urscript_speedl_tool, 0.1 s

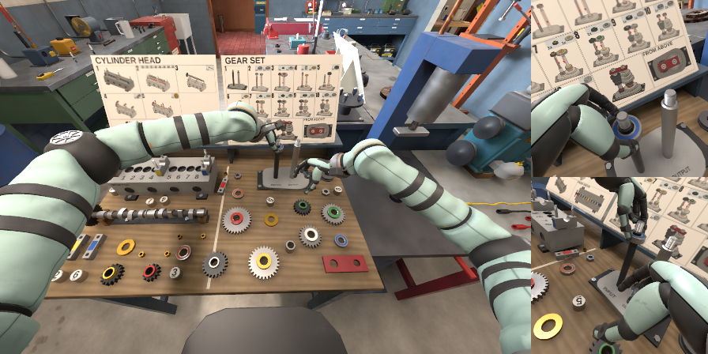R 110 416 347, -47 86 -19, -36 0 93, 37, tips 13 5 105, 12 73 105, 5 37 62. L 39 372 469, 50 86 1, 2 0 -100, 20, tips 11 -17 104, 12 -62 105, 5 -38 52. Base. Head -1 41. Camera 550, 0 75 66, 100 0 0

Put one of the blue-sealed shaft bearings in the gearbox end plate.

speedl(in_tool([-0.003, 0.003, 0.001, -0.02, -0.01, -0.02]), a=5) # right
rq_move(137) # right
set_thumb([0.000, 0.000, 0.000]) # right
set_index([0.000, 0.000, 0.000]) # right
set_middle([0.000, 0.000, 0.000]) # right
speedl(in_tool([-0.072, 0.000, 0.122, 0.00, 0.00, 0.00]), a=5) # left
rq_move(238) # left
set_thumb([0.000, 0.000, 0.000]) # left
set_index([0.000, 0.000, 0.000]) # left
set_middle([0.000, 0.000, 0.000]) # left
set_base([0.000, 0.000, 0.00])
set_head([0.00, 0.00])
